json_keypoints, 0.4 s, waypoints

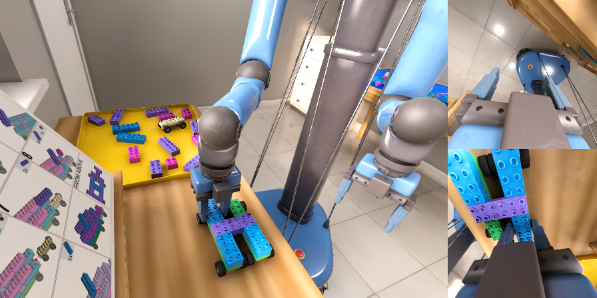R 517 16 49, 0 0 -100, 92 -39 0, 41. L 296 261 94, 0 0 -100, 0 -100 0, 94. Base. Camera 773 261 472, -61 -55 -57, -70 71 7
{"right": {"points": [516.9, 16.3, 169.1, 489.2, 27.9, 49.0, 545.0, 4.0, 49.2]}, "left": {"points": [295.2, 261.0, 214.2, 295.6, 204.3, 94.1, 295.4, 318.3, 94.3]}, "base": [0.0, 0.0, 0.000]}

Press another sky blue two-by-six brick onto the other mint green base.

{"right": {"points": [517.4, 14.8, 185.1, 489.6, 26.4, 65.0, 545.4, 2.5, 65.1]}, "left": {"points": [295.4, 260.9, 213.7, 295.7, 204.1, 93.6, 295.6, 318.1, 93.8]}, "base": [0.1, 0.1, 0.000]}
